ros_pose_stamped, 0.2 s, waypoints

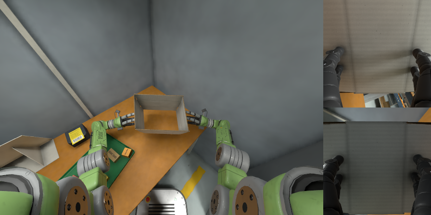R 544 -153 202, 21 97 10, 45 0 -89, 123, tips 20 -67 148, 18 72 147, -18 74 147, -18 -76 146. L 536 160 196, 19 -98 9, -45 0 89, 123, tips 19 71 148, 18 -68 149, -18 -75 146, -18 75 146. Base. Head 0 48. Camera 112 0 780, 67 0 -74, 0 -100 0
right_pose: {position: {x: 0.5438, y: -0.1529, z: 0.2016}, orientation: {x: -0.665, y: -0.081, z: -0.244, w: 0.701}}
right_gripper: {position: 0.1232}
right_thumb: {thumb_x: 0.0199, thumb_y: -0.0673, thumb_z: 0.1484}
right_index: {index_x: 0.0184, index_y: 0.0719, index_z: 0.1473}
right_middle: {middle_x: -0.0184, middle_y: 0.0737, middle_z: 0.1468}
right_ring: {ring_x: -0.0184, ring_y: -0.0763, ring_z: 0.1455}
left_pose: {position: {x: 0.5360, y: 0.1603, z: 0.1957}, orientation: {x: 0.667, y: -0.088, z: 0.235, w: 0.701}}
left_gripper: {position: 0.1230}
left_thumb: {thumb_x: 0.0185, thumb_y: 0.0711, thumb_z: 0.1479}
left_index: {index_x: 0.0184, index_y: -0.0678, index_z: 0.1488}
left_middle: {middle_x: -0.0184, middle_y: -0.0746, middle_z: 0.1461}
left_ring: {ring_x: -0.0184, ring_y: 0.0746, ring_z: 0.1461}
base: {forward: 0.0000, left: 0.0000, turn_left: 0.000}
head: {pan: -0.002, tilt: 0.837}

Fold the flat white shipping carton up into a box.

right_pose: {position: {x: 0.5583, y: -0.1483, z: 0.1930}, orientation: {x: -0.672, y: 0.026, z: -0.228, w: 0.704}}
right_gripper: {position: 0.1261}
right_thumb: {thumb_x: 0.0189, thumb_y: -0.0727, thumb_z: 0.1473}
right_index: {index_x: 0.0184, index_y: 0.0734, index_z: 0.1463}
right_middle: {middle_x: -0.0184, middle_y: 0.0735, middle_z: 0.1468}
right_ring: {ring_x: -0.0184, ring_y: -0.0729, ring_z: 0.1475}
left_pose: {position: {x: 0.5485, y: 0.1627, z: 0.1899}, orientation: {x: 0.671, y: 0.019, z: 0.222, w: 0.707}}
left_gripper: {position: 0.1227}
left_thumb: {thumb_x: 0.0187, thumb_y: 0.0731, thumb_z: 0.1467}
left_index: {index_x: 0.0184, index_y: -0.0658, index_z: 0.1493}
left_middle: {middle_x: -0.0184, middle_y: -0.0741, middle_z: 0.1464}
left_ring: {ring_x: -0.0184, ring_y: 0.0734, ring_z: 0.1474}
